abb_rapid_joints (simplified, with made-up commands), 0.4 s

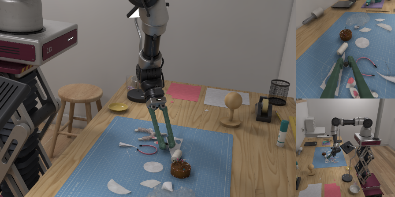R joints 3 84 25 102 -120 68 -9, 552 -6 28, 41 -56 -72, -81 -59 -1, 15. Torso joints 360. Camera 703 -1132 640, -18 91 -37, 97 22 7
MoveAbsJ [2.7,84.2,24.7,102.3,-120.2,68.2,-8.9], v10, fine, tool0;
g_MoveTo 15.1;
Set_torso [359.7];

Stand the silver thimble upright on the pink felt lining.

MoveAbsJ [2.5,83.8,24.9,102.9,-119.9,68.4,-8.6], v10, fine, tool0;
g_MoveTo 9.1;
